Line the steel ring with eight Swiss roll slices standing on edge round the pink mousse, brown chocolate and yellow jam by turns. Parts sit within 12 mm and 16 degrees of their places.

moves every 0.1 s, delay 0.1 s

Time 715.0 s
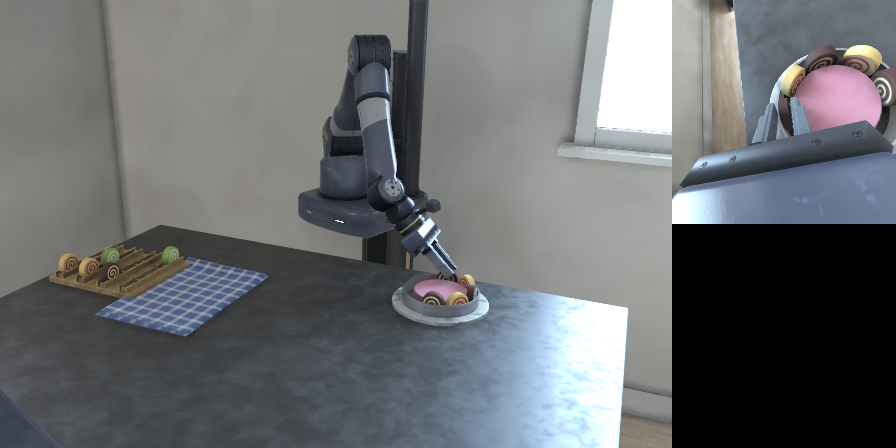C519 R571647591565572474463500407022e523532649

R500495500500500500510
R500487501
R491481501500502500500
R477482502501505500500
R462485502503509500500
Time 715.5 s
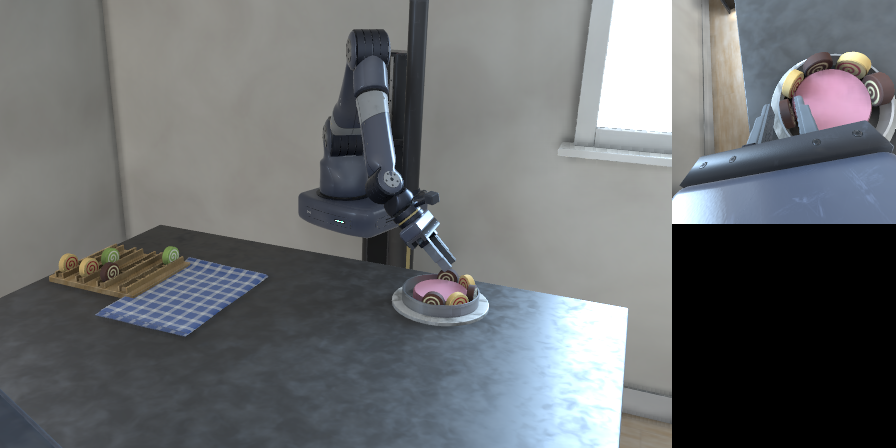C519 R566640591564572472459501409032e520528653

R452490502504512501500
R447494502504514501500
R444496502505515500500
R444497502505515500500
R445498503504514501500
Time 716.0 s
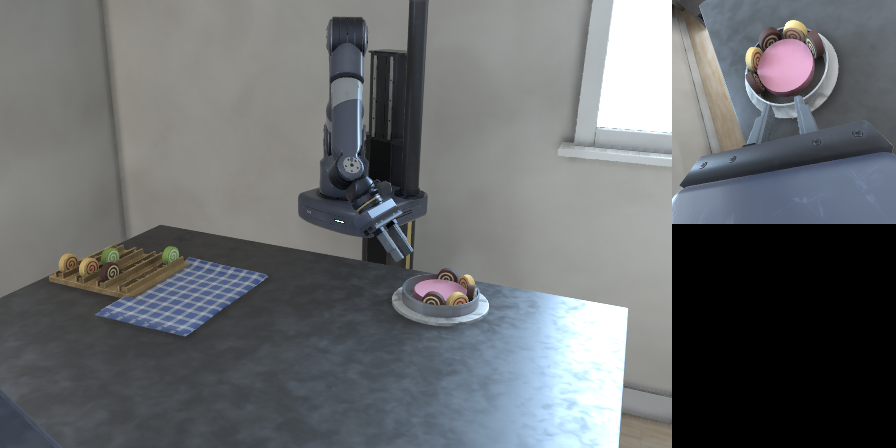C519 R541637591556575464440507421032e509523658

R445498503503514501500
R444498502503515500500
R444498502503516500500
R445498503503515500500
R446498503502515500500
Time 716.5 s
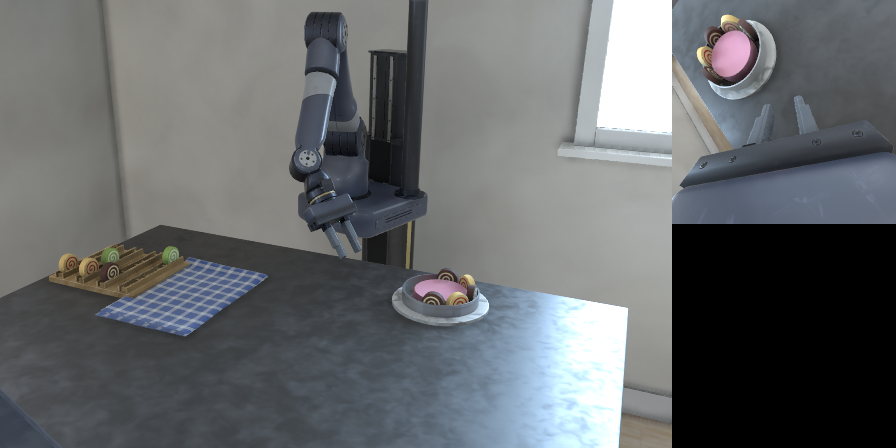C519 R511636592545577455420512441032e496520663

R444499502502515500500
R444499502501515500500
R445499502501514501500
R445498502501514501500
R445499502500514500500
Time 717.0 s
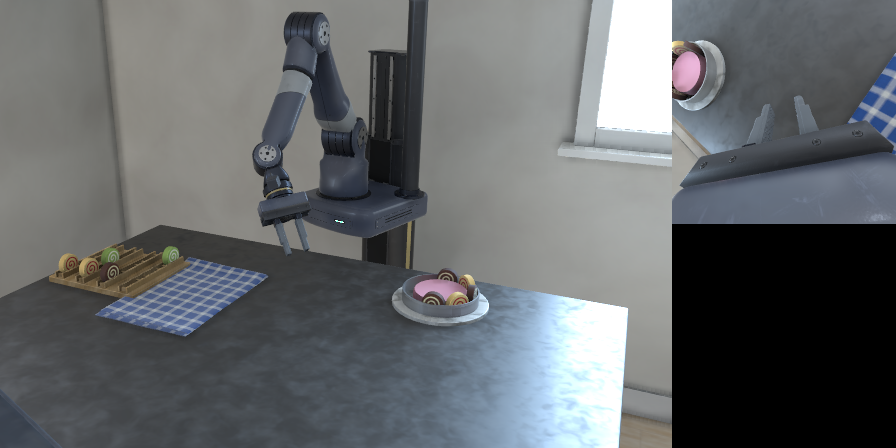C519 R480636592531579447407513465032e485520667

R445499502500513501500
R444499503500513501500
R445499503499513501500
R445499502499512501500
R445499502499512502500
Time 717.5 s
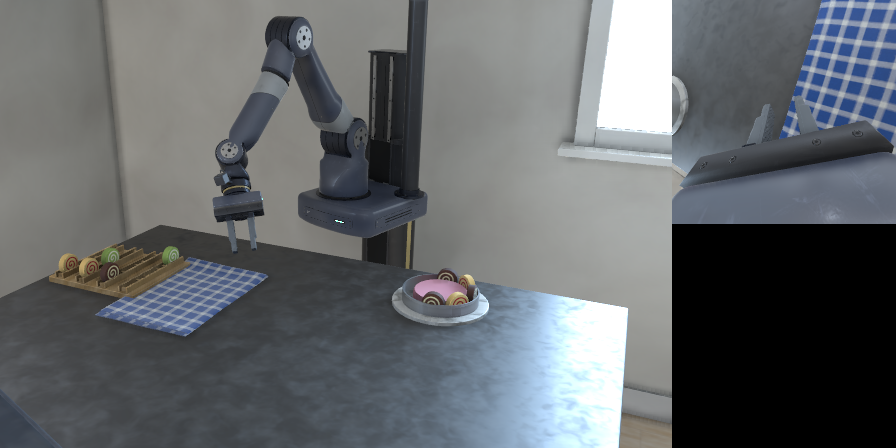C519 R450635593517578440401513489032e474523670

R444499502499512502500
R445499502499511502500
R445499502498511502500
R445500503498510503500
R445499502498510503500
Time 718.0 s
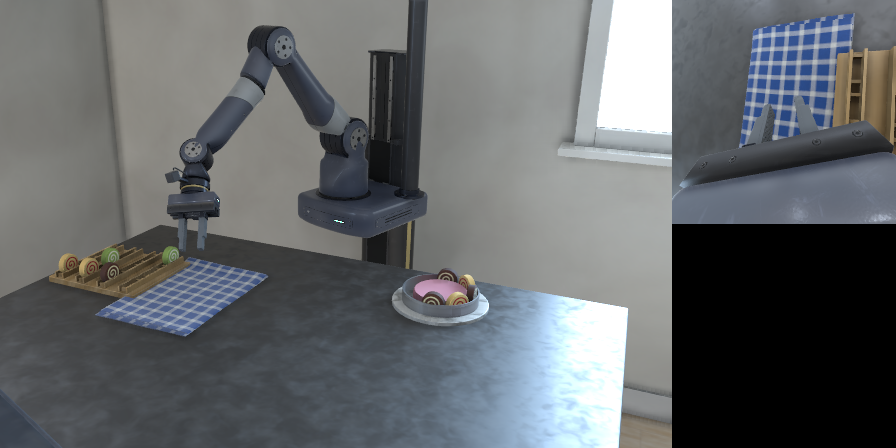C519 R420635593502577436401510509032e463529671

R444499502498510503500
R446500502497509503500
R445500503497509504500
R444500503497509504500
R448500502497508504500
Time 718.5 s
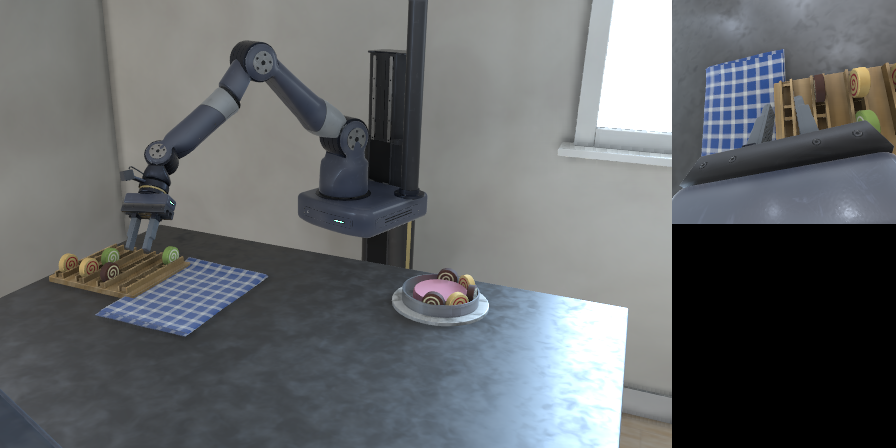C519 R389636594486574434404505526032e451538672

R449501502497508504500
R456501502497507504500
R466502502498505503500
R474503501498504503500
R481504501499503502500
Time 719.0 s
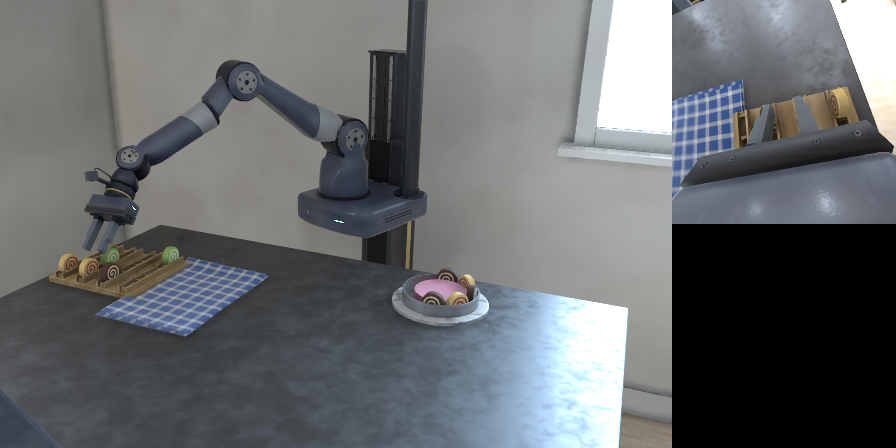C519 R366637594474570433407501537032e441550673

R488503501499502501500
R495501500
hold
hold
R501500501
R501502501
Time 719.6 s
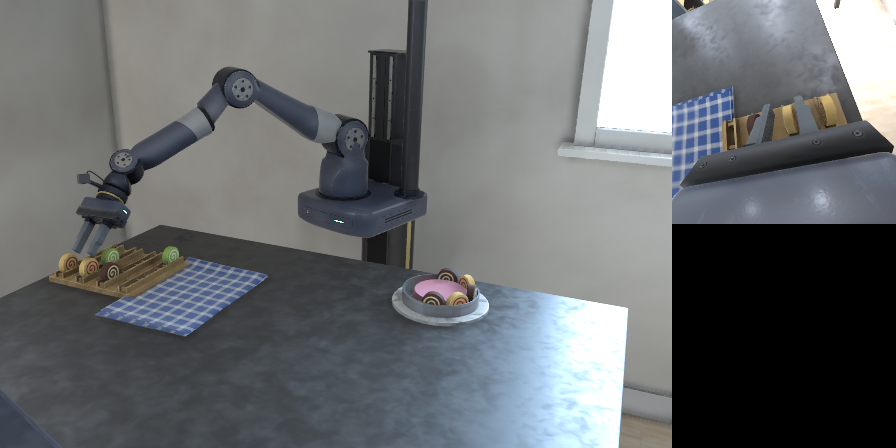C519 R361638594472569433408500539032e439554673

R501508501500501501500
R502511501500502501500
R502512501
R501509501
R500507501
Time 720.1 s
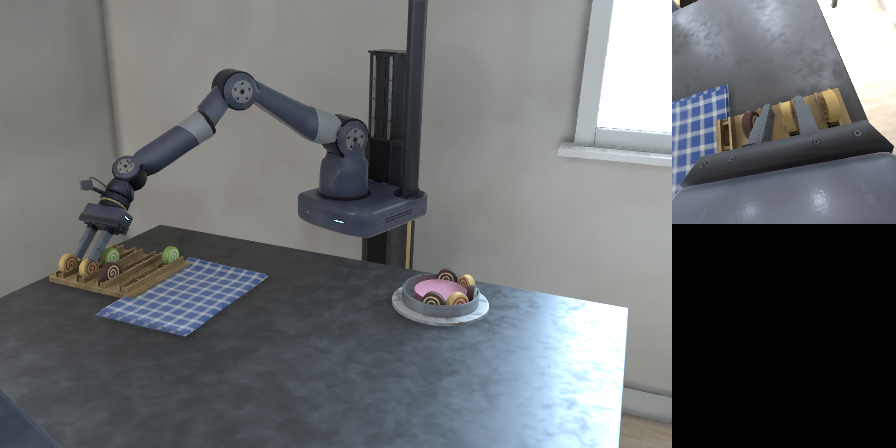C519 R361644595470569434409500541032e438556672

R501503501
R501501501
hold
R500499501500500500485
R501500501
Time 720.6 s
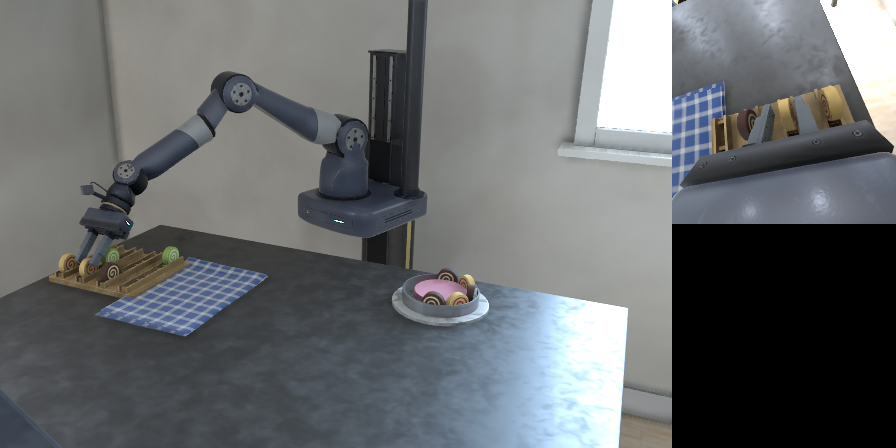C519 R361645595470569434409499541032e438557672

hold
hold
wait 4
R501499500
hold
hold
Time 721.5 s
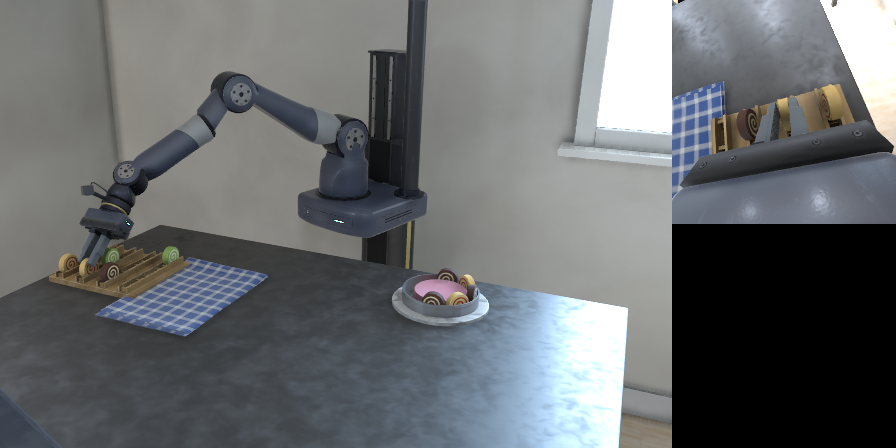C519 R362645595470569434409500541017e438557671

R501499501
hold
R501499501500500500497
hold
hold
hold
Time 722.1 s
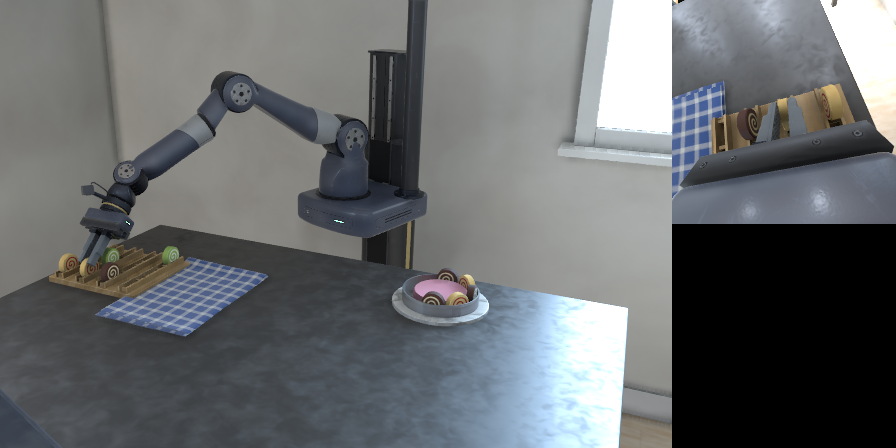C519 R362645595470569434409499541014e438557672

R501494500
R501488500499500499500
R503480500499501499500
R507474501498503499500
R522472499496506498500
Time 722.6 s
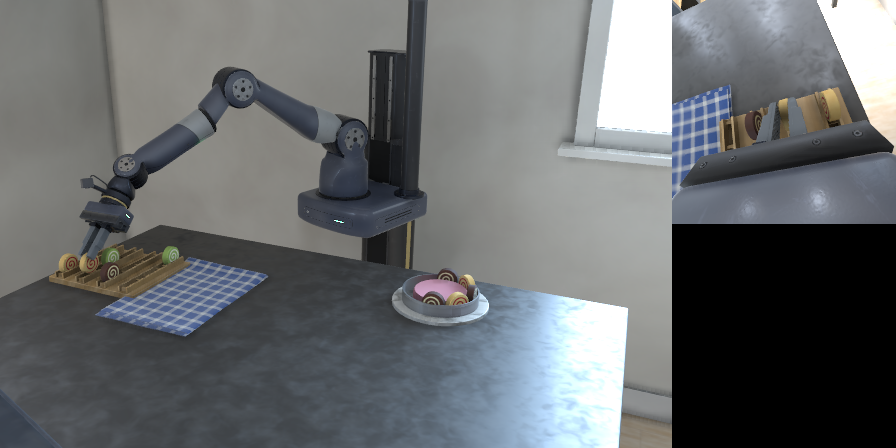C519 R362639595470568433409501542014e439554672

R537477499496509497500
R547483499497510496500
R553488498497510495500
R554493498498509496500
R555495499500509496500
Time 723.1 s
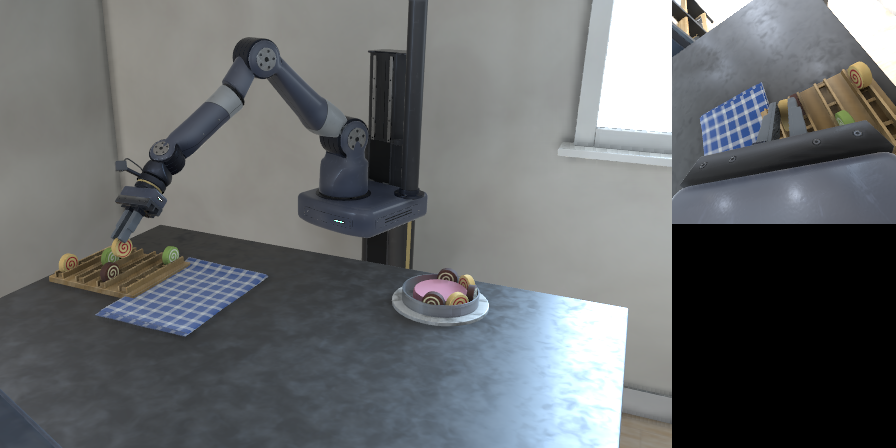C519 R388630594463566435419510557014e457533672

R554497499501509496500
R554497499502508497500
R555498499503507498500
R555498499503506498500
R555499499503506498500
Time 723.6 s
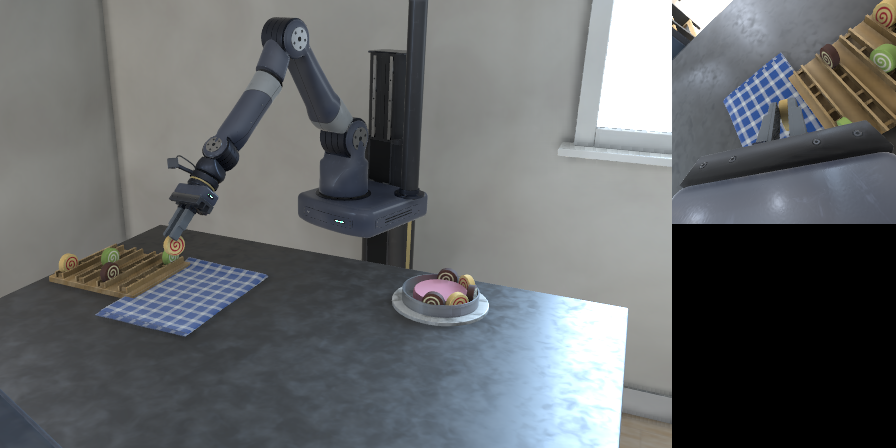C519 R414628593457570443428512568014e471524671

R555500499504506498500
R555501499504505499500
R555500499504504500500
R554500499503503500500
R555500499503503500500
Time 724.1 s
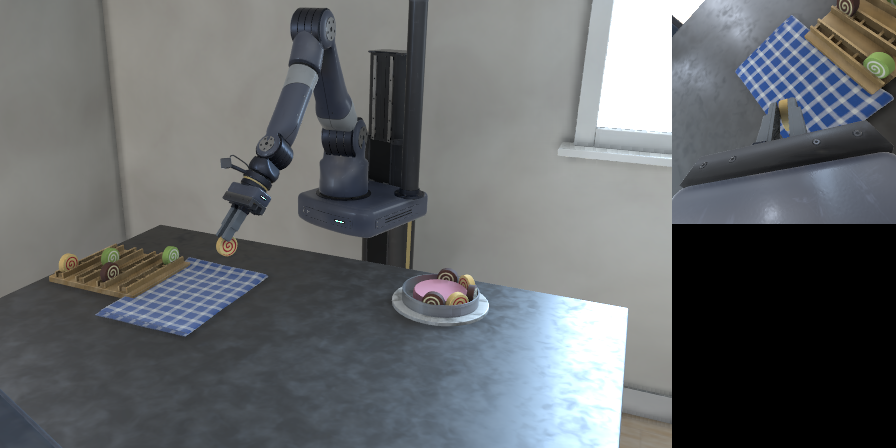C519 R444628592453574452435508576014e489518669

R554500499503503501500
R554500499503502501500
R555501499503502502500
R553500498502502502500
R555501498502502502500
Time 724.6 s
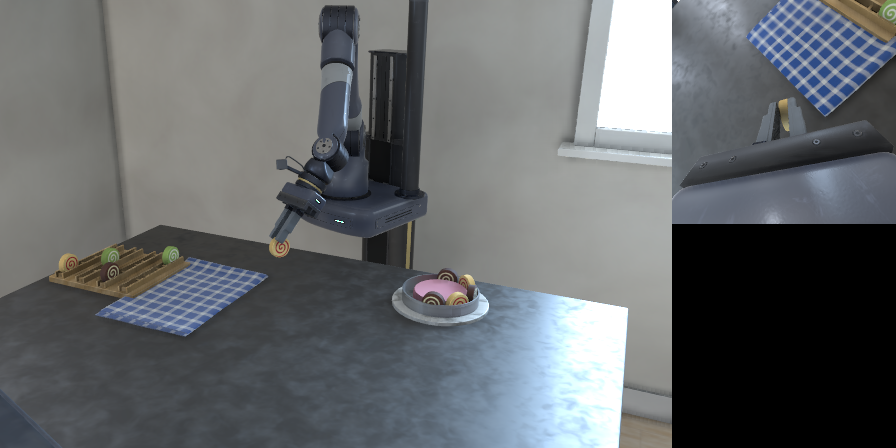C519 R477628592448575459439501579014e508517666

R554501499502502502500
R554501499501502502500
R554500498500503502500
R554501498500504502500
R553501499500504502500
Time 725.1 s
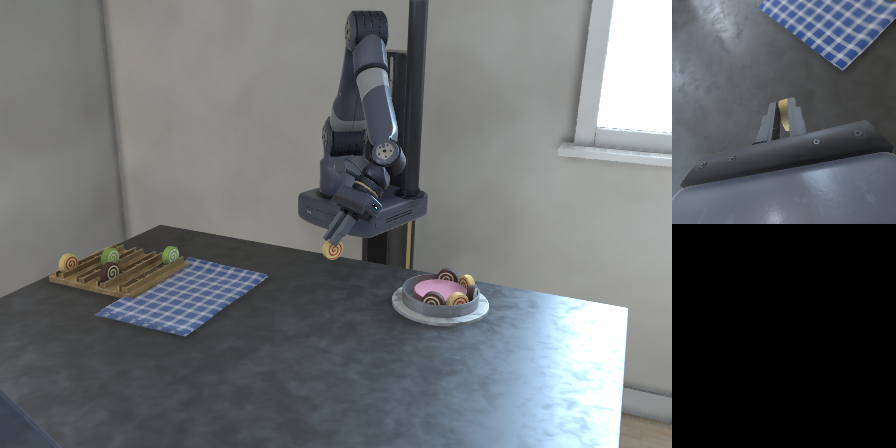C519 R504629591443573463443498582014e521519664

R554502499499504502500
R553502498499505501500
R553502498498506501500
R553502499498506500500
R550503499498506499500
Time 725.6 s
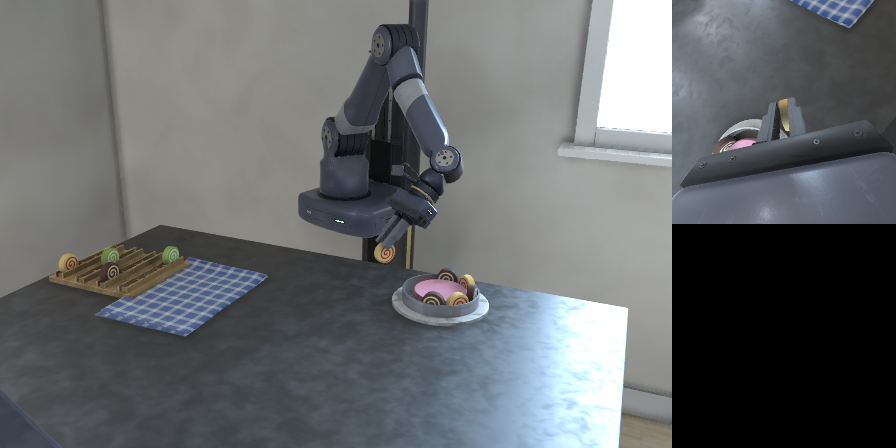C519 R533630590437571467451498587014e538527661

R543503499498506499500
R532504499499505499500
R523504499499504500500
R514504499499503500500
R510504500
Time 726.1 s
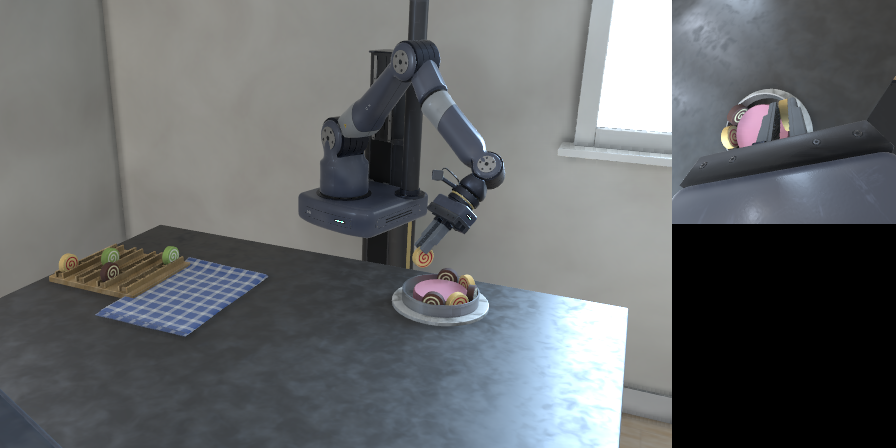C519 R552632590435570471460500592014e551536658

R505501500500501499500
R501500501
hold
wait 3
R498499500
hold
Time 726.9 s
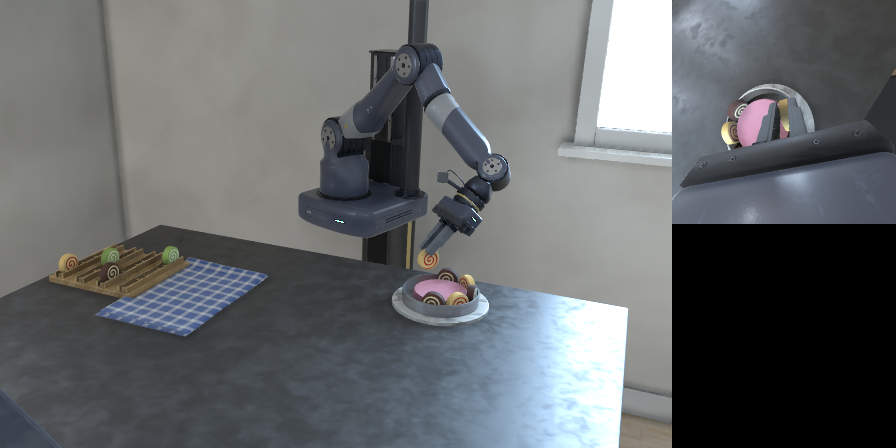C519 R554633590435571472461500592014e552538658

hold
R499500501
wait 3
R498506502
R497513503
R497518502
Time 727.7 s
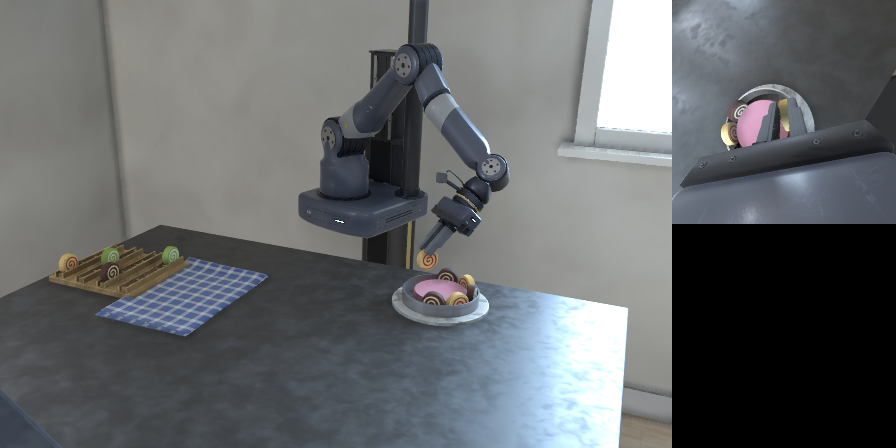C519 R554634590435571472461500592014e552538657

R498518501
R498517501
R499516501
R499512501
R500507501501499500500
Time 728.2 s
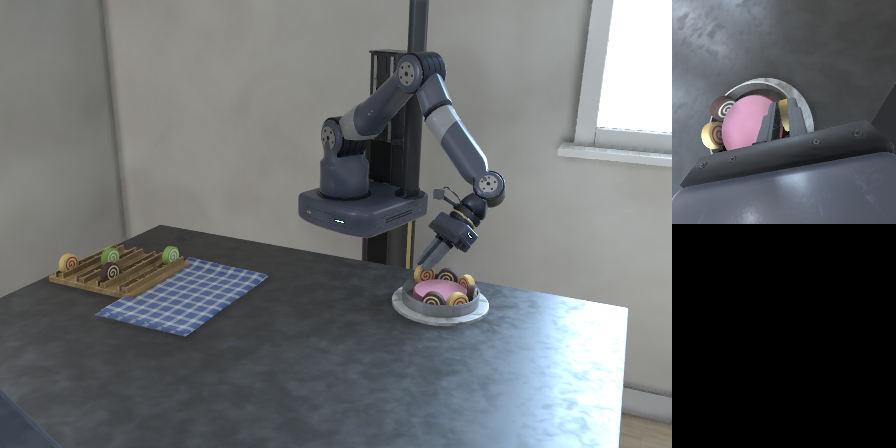C519 R553644590435571472461500592014e554543654

hold
hold
hold
R499500501500500500508
hold
hold
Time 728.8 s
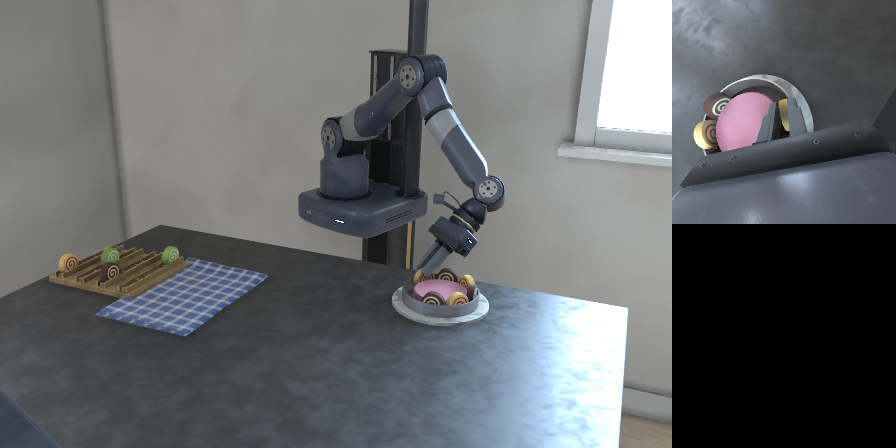C519 R553646590435571472460500592016e555544654

hold
R500496500500500499510
R500490500
R494484501499499500500
R485481501500497500500
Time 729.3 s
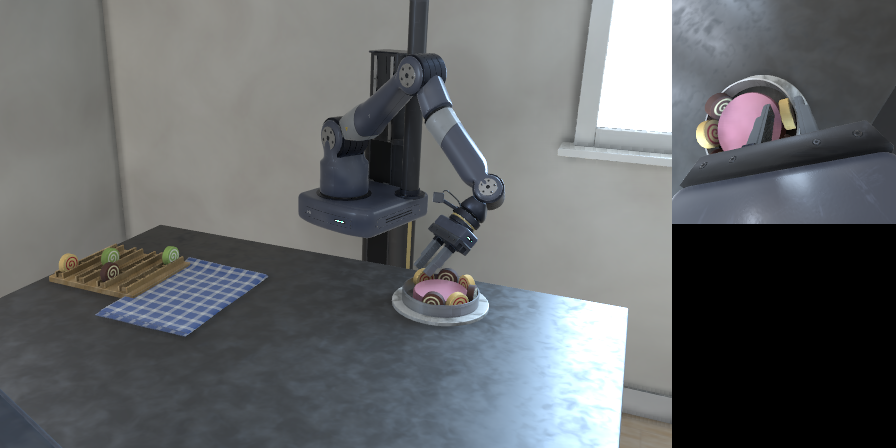C519 R553644590436571472460500592032e554543654

R472483501501495500500
R458488501502493500500
R449493501502492500500
R445495501502492500500
R447497501502493499500
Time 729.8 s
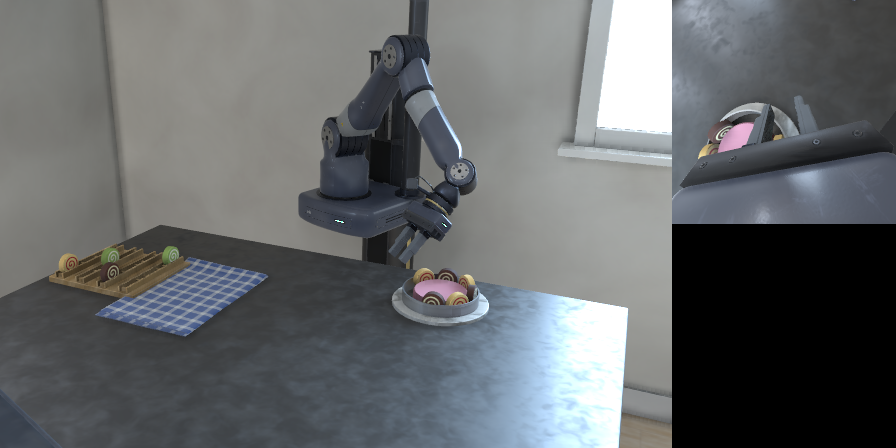C519 R536637590439572467451498587032e543531658

R446497501502494499500
R446498501502495498500
R447498501501495498500
R447498501501496498500
R447498501500496498500
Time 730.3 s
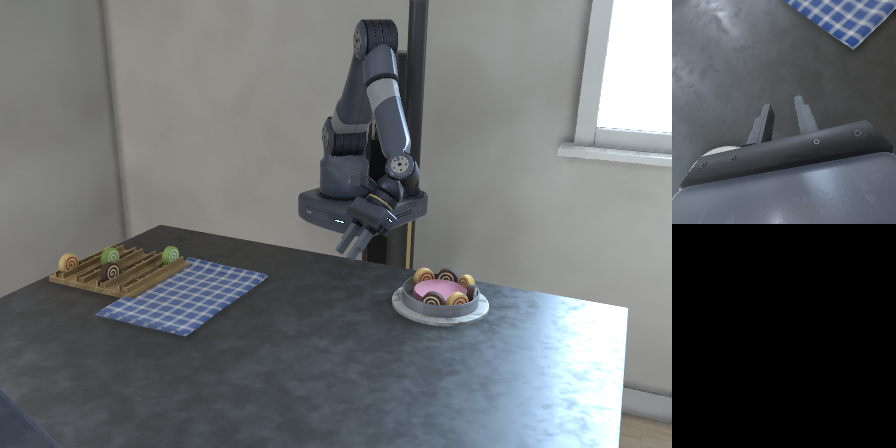C519 R506636590445575463441497581032e525523659

R445499501499496497500
R447499502499497497500
R446498501499497497500
R446498501498497498500
R446499501497497498500
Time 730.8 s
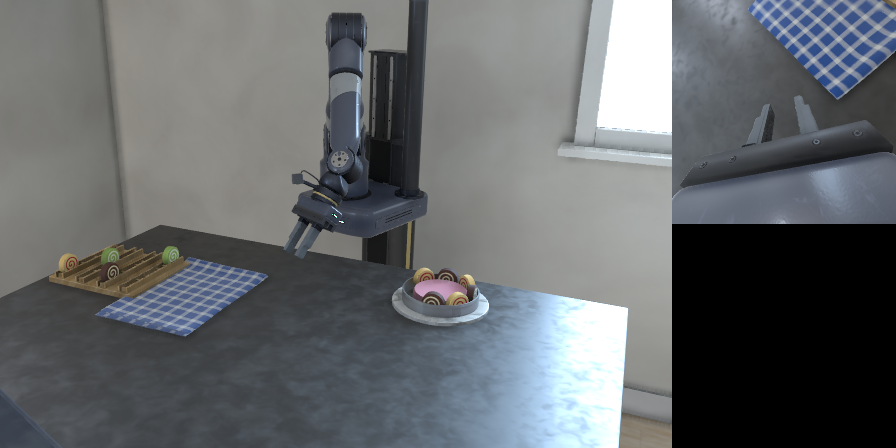C519 R477636590452578459436501577032e507520661

R446499502497497498500
R446499501497496499500
R447499501497496499500
R446499501497495500500
R446499501496495500500
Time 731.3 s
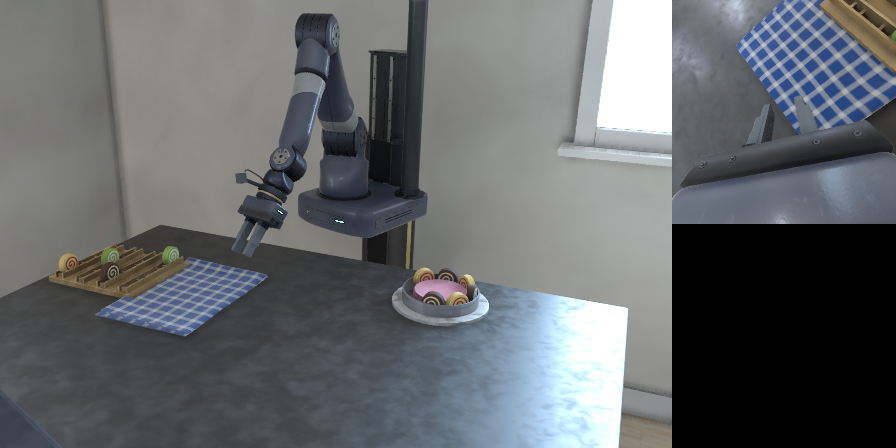C519 R448636590458577452431507572032e489521663

R448499501496495500500
R446499501497494501500
R445499501497493502500
R446499501497492503500
R446498500497492503500
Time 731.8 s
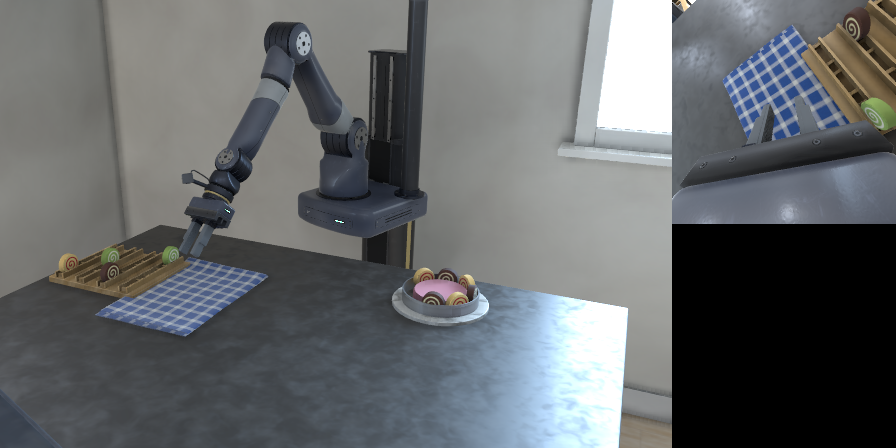C519 R419636590463573443423510563032e472527666

R446499500497492503500
R448500501498491504500
R447501501500490505500
R453501501501491505500
R464502501501493504500
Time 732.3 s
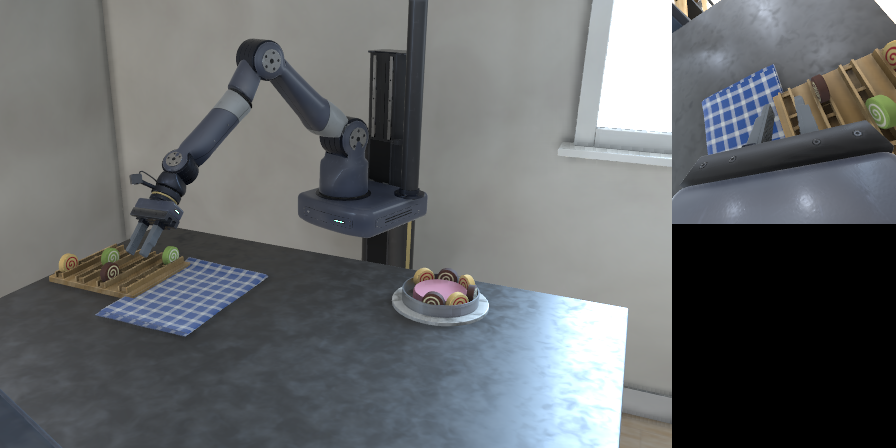C519 R390637589469569435413506548032e454538668

R472503501501495503500
R480504501501496502500
R488503500501497502500
R495501500
hold
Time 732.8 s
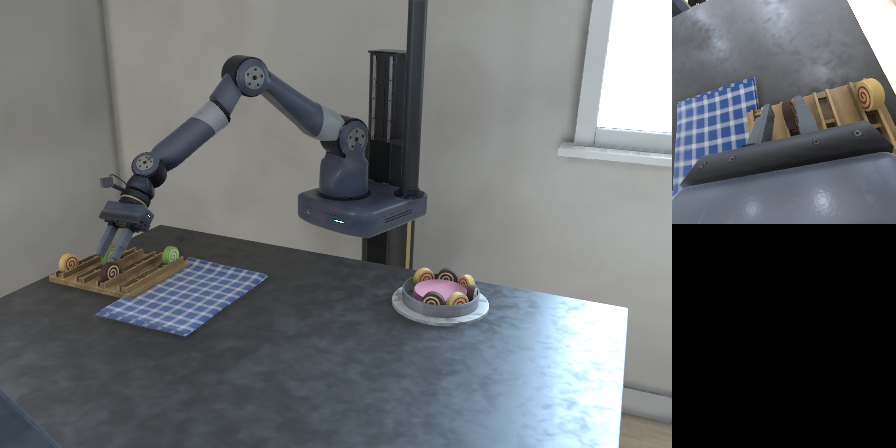C519 R376639589472569433408501540032e446547669

hold
hold
R501499501
R501502501
R502506500
R502510500
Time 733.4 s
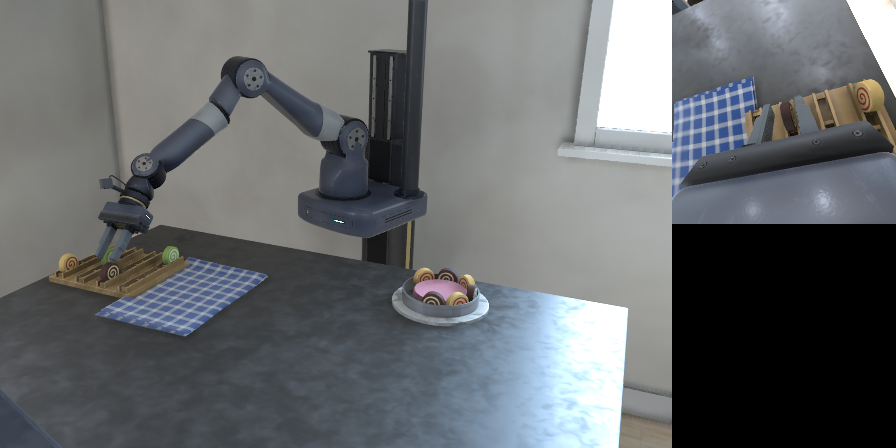C519 R375640589472569433408500540032e446547669

R501510500
R501508500
R501506500
R501503500
hold
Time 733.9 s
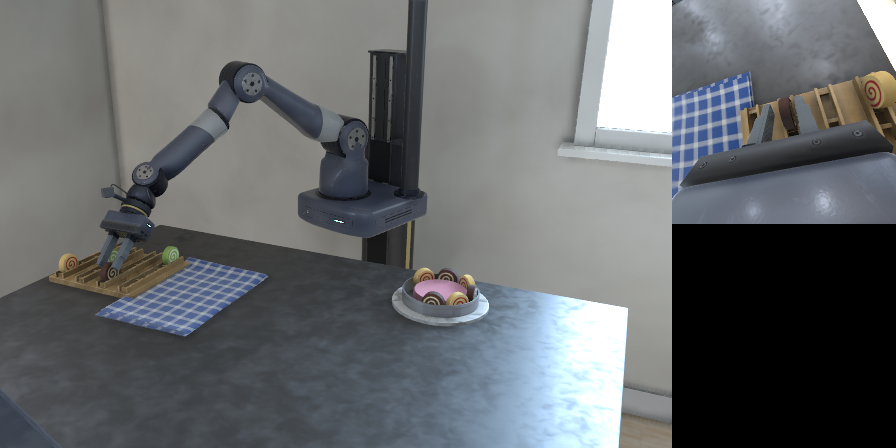C519 R376645589472569434408500540032e444550668

hold
R500499501500500500484
R500500501
hold
hold
hold
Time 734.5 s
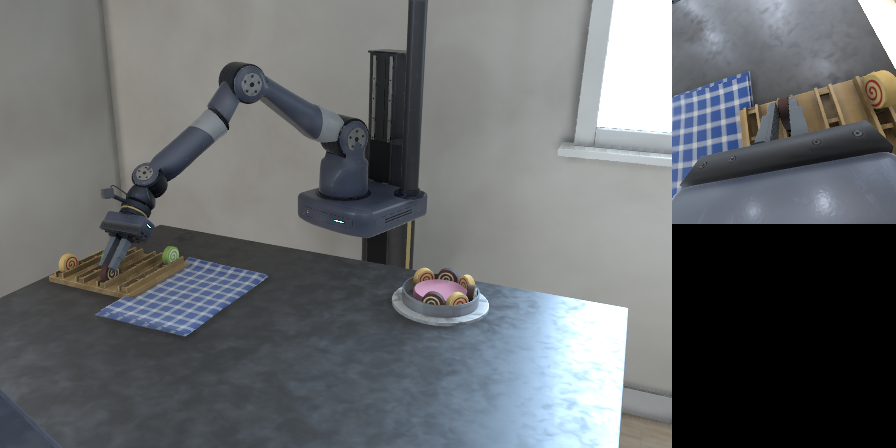C519 R376645589472569434408500540016e444551668

hold
hold
hold
R502499501
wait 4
R501499501500500500497
hold
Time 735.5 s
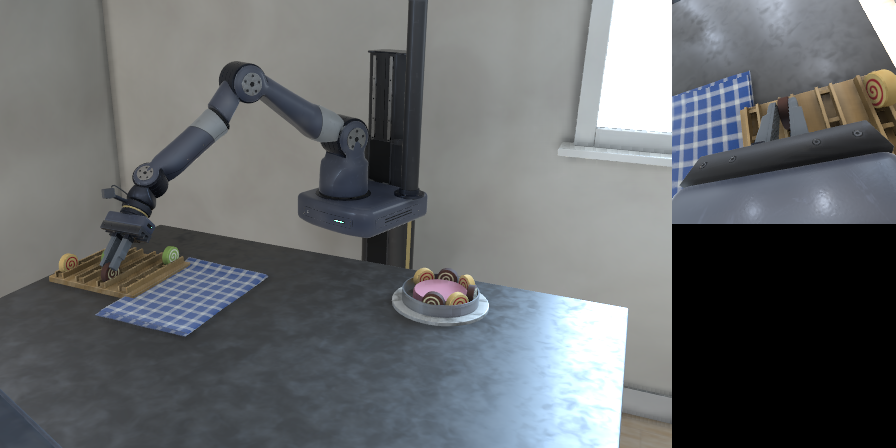C519 R376645589472569434408500540016e444550668

hold
R501499500
hold
hold
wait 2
R500491501
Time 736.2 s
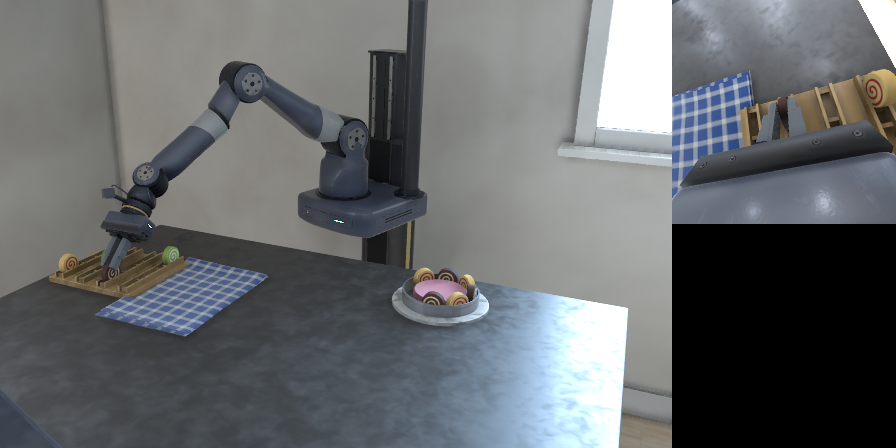C519 R376645589472569434408500540013e445550668

R502482501499501501500
R511477500498502500500
R522478498499502499500
R536484498499503497500
R548489497499503496500
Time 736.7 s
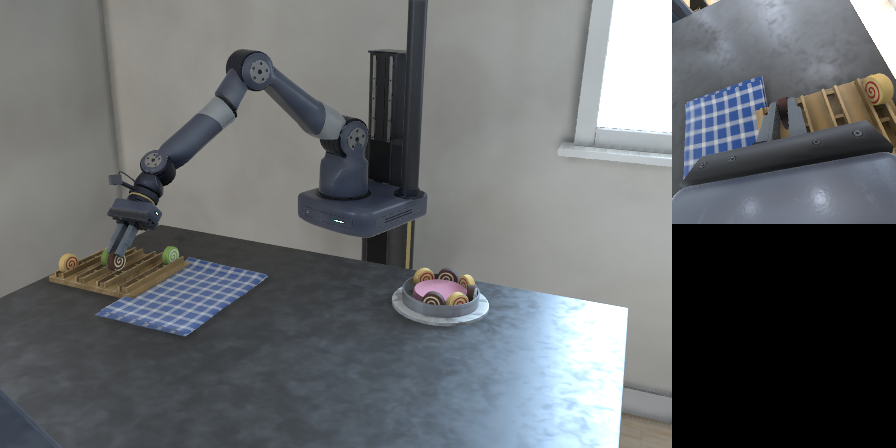C519 R383636588470568433409502542014e449543669

R553493497500503496500
R555495497501503497500
R555496497501503497500
R556496497501502497500
R555497498502501498500
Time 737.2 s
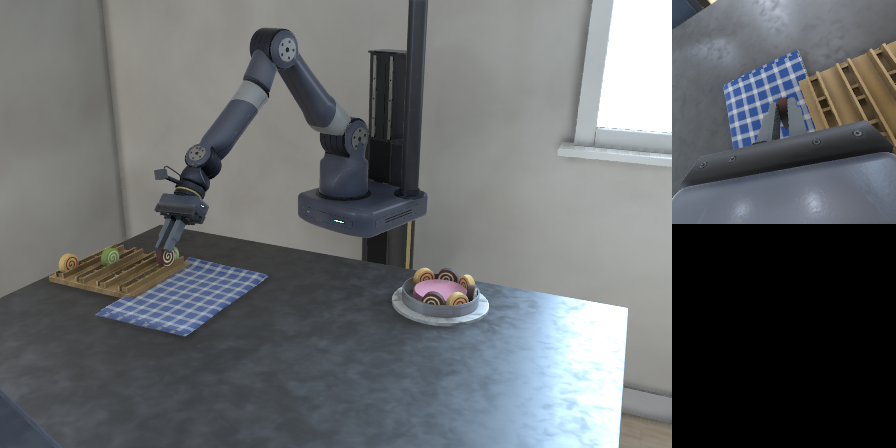C519 R412633587471571435412507548014e464530668

R554497498502501499500
R554498497502501499500
R551498498502500499500
R539499499
R523499500
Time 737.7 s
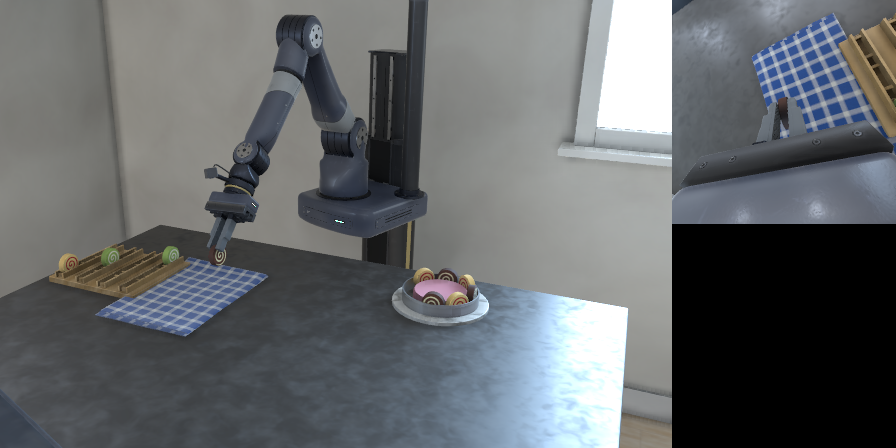C519 R440632585471574439413507549014e480522667

R515500500500500500500
R515500500501500500500
R515500500
R514499500
R514498500500499500500
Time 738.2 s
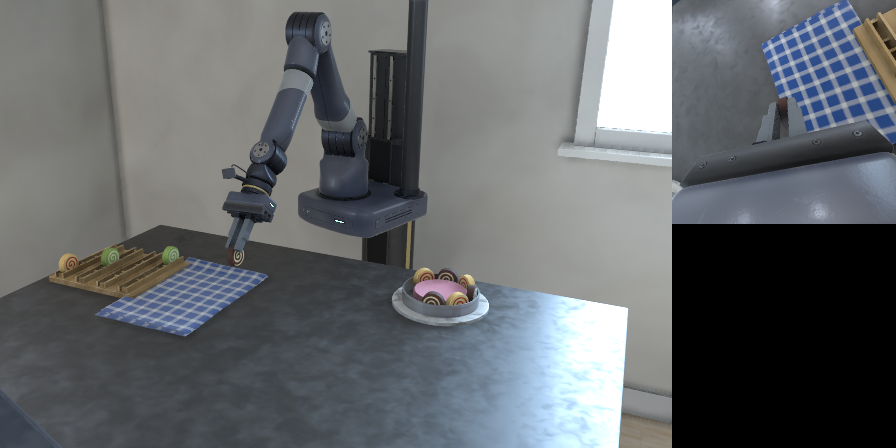C519 R449632585471575440413506549014e486520666

R524499500
R540499498501499500500
R552499497501498501500
R554499498501497501500
R554498497501497501500
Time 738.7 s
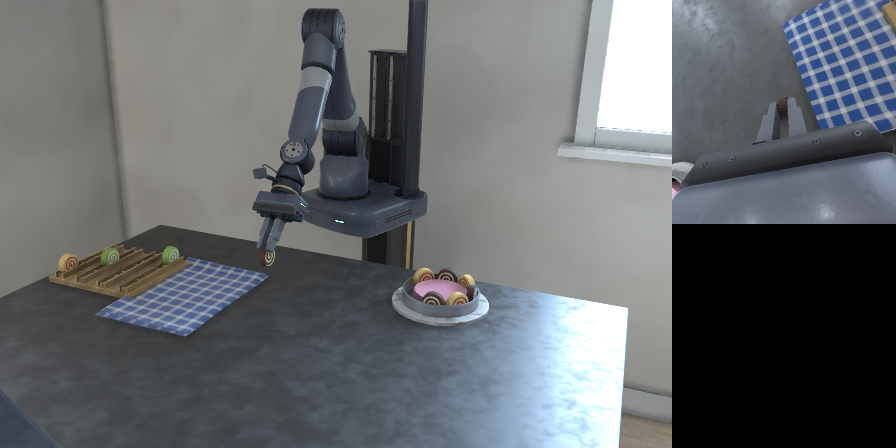C519 R468631584472576441412505547014e495518666

R555499497501497501500
R554499497500497501500
R554499498500497501500
R554499498500497502500
R554499497499497502500
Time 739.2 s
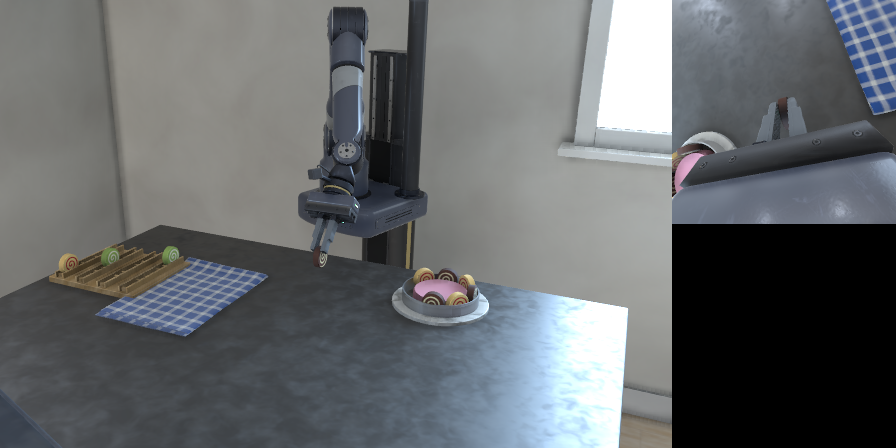C519 R498631582473575440409502542014e510517666

R553500497499497501500
R553500497499498501500
R553500497498498501500
R553500497497498501500
R546502498
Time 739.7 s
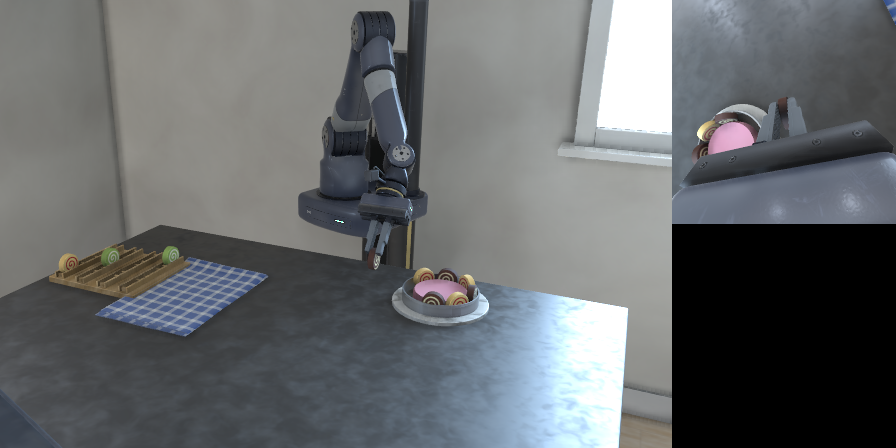C519 R530631580473573437408500538014e528520664

R538503498498499500500
R528503498
R521505499
R512504500
R505502500
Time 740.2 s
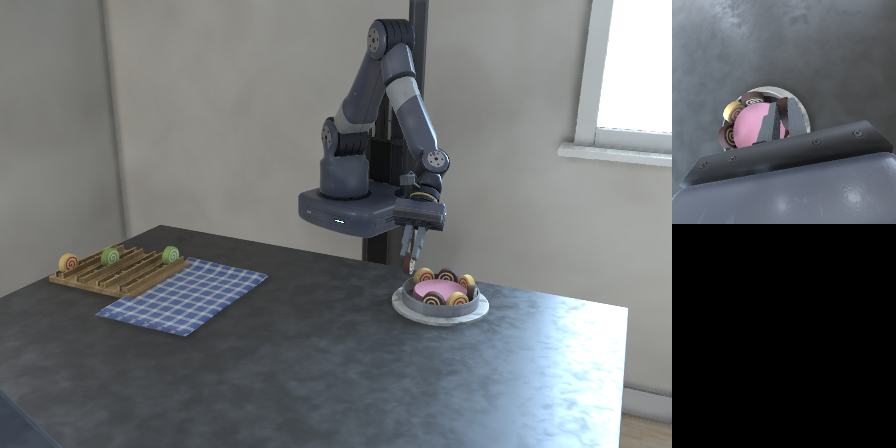C519 R545634580474571435407500538014e536524663

hold
hold
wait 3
R498499501
hold
hold
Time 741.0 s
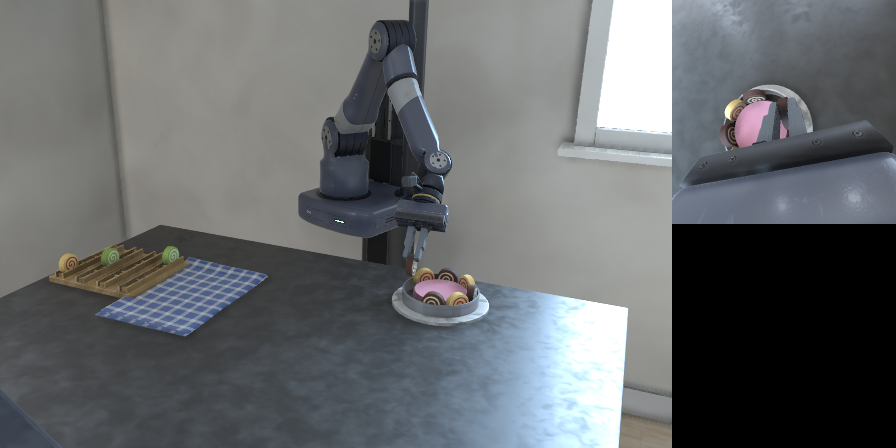C519 R545634579474572435407500538014e536524663

hold
R499506501
R500513502500500501500
R500518502
R500518502
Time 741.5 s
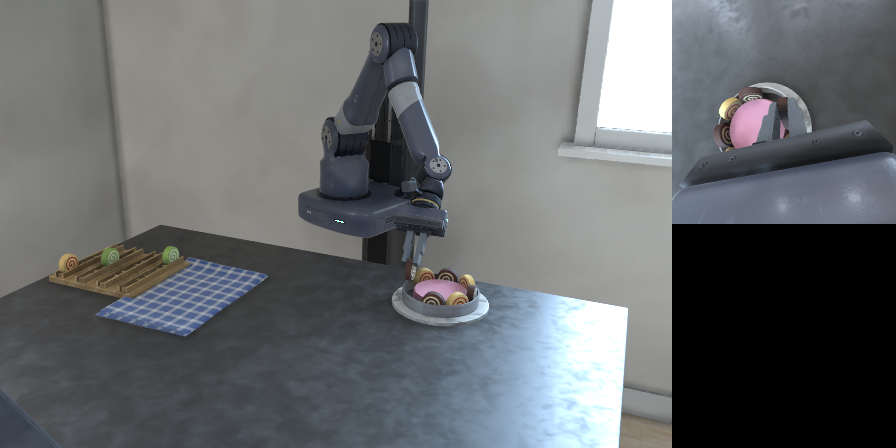C519 R545638580473571435407500538014e537526661

R500517501
R500514501
R499511501
R499507501
hold
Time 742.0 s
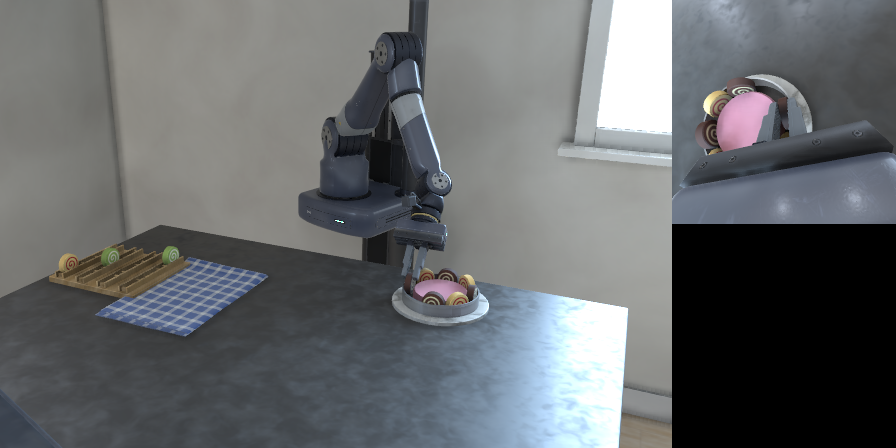C519 R545646580473571435407499538014e540531657

hold
hold
R500500500500499500508
hold
hold
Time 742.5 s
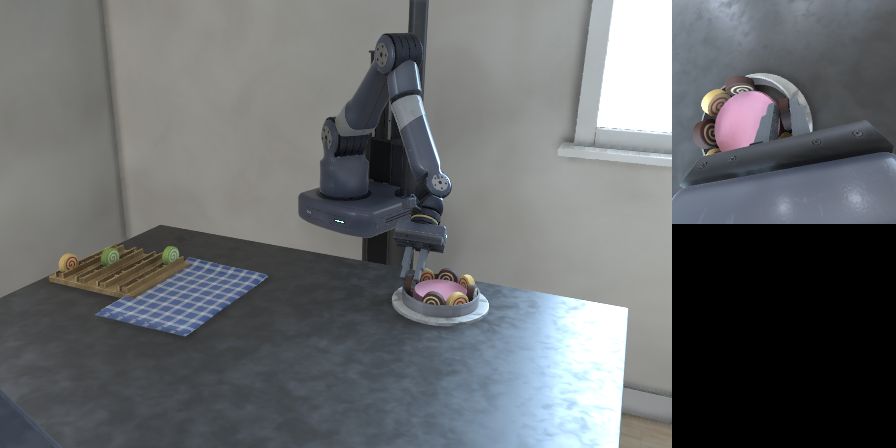C519 R545647580474571435407499537022e540532656

R499499501
R499496501500500500510
R499492501
R496487501
R489482502500500499500
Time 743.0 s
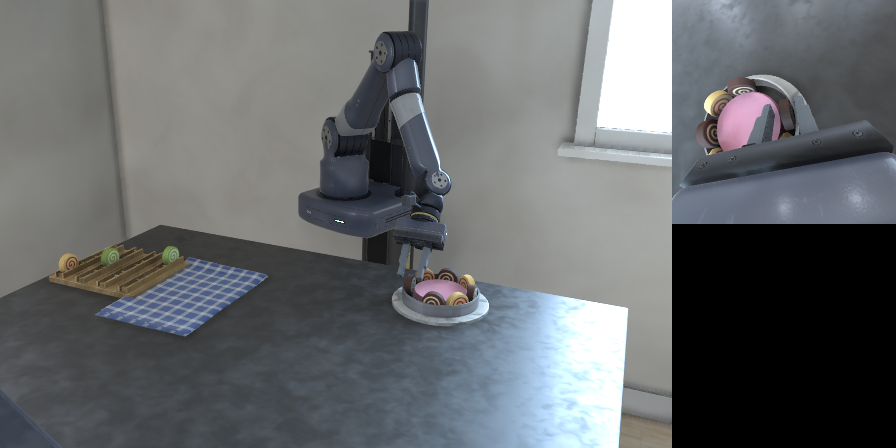C519 R545644580474571435407499537032e540531657

R477482503501501498500
R461487505503501498500
R450492506503502498500
R445494507503502497500
R445496508503503497500
